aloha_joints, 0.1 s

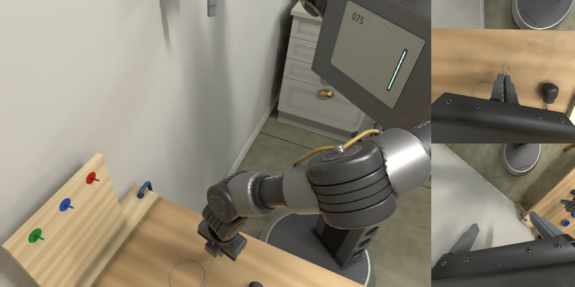R joints -16 138 41 121 -74 46 153, 390 -357 501, 0 0 -100, 0 100 0, 110. L joints 91 6 -134 78 -38 13 -167, 553 89 59, -4 -15 -99, -45 89 -12, 4. Torso joints 873. Camera 748 457 869, -31 -63 -71, -90 44 0
[1.589, 0.107, -2.343, 1.366, -0.668, 0.232, -2.910, 0.04, -0.288, 2.415, 0.713, 2.107, -1.288, 0.803, 2.663, 1.00, 0.873]

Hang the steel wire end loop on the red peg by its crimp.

[1.599, 0.240, -2.234, 1.421, -0.614, 0.274, -2.802, 0.00, -0.287, 2.414, 0.712, 2.107, -1.289, 0.802, 2.662, 1.00, 0.873]
